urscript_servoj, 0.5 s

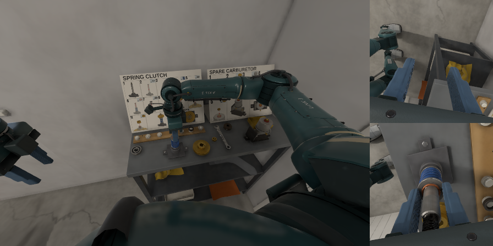R joints 87 37 -91 104 -93 87 -11, 443 -126 113, 0 1 -100, 98 -19 0, 30. L joints 129 57 -125 117 -73 80 -49, 395 260 196, -1 0 -100, 98 -19 -1, 46. Torso joints 421. Base. Camera 106 -32 505, 68 -28 -68, -39 -92 0
servoj([1.5245, 0.6406, -1.5917, 1.8220, -1.6191, 1.5223, -0.1984]) # right
rq_move(186) # right
servoj([2.2428, 1.0017, -2.1848, 2.0438, -1.2702, 1.4035, -0.8541]) # left
rq_move(149) # left
set_torso([0.421])
set_base([0.000, 0.000, 0.0000])

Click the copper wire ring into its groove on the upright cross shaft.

servoj([1.5343, 0.6380, -1.5846, 1.8212, -1.6084, 1.5328, -0.1972]) # right
rq_move(209) # right
set_base([0.000, 0.000, -0.0002])
